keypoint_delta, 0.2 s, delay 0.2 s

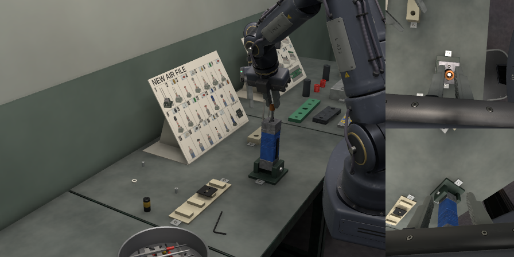R 210 540 1400, 6 95 -32, 98 0 20, 53. L 224 483 1258, 24 91 35, 83 0 -55, 15. Base. Camera 721, -1 41 91, 100 2 0

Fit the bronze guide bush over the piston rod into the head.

R500500500 L500503500496500504504500498 B500500500
